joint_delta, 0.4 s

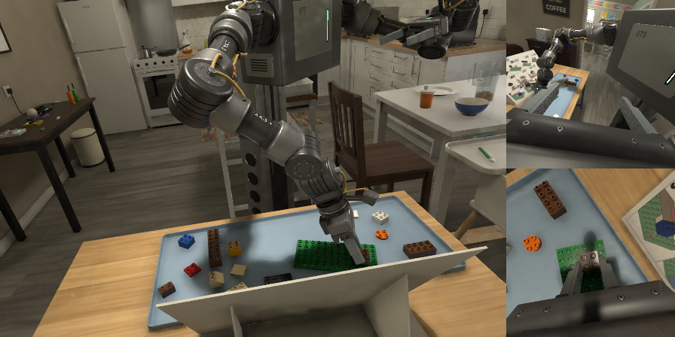R joints 67 61 -109 102 -27 -24 -94, 500 -393 36, 41 13 -90, 49 -87 10, 31. L joints 60 33 -39 115 -67 43 -120, 376 53 438, -51 -83 -22, -84 54 -6, 110. Torso joints 836. Camera 743 -934 568, -64 62 -46, 73 68 -10

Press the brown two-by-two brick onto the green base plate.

R507492503480481529505491 L500500500499500500500500
